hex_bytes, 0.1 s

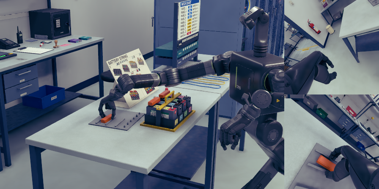R -179 763 1948, 0 100 0, -88 0 48, 42, tips 15 18 125, 24 75 126, 7 76 125, -10 40 66, -21 39 59. L 336 664 1375, 0 100 0, 99 0 16, 6, tips 16 -32 124, 16 -62 126, 6 -43 74, -10 -40 66, -22 -39 59. Base. Camera 792, 0 31 95, 100 0 0

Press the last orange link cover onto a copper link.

8008008008008008008E8800800800800800800800800800800800800800800800800800800800800800EF7800800800800800800800800800800800800800800800800800800
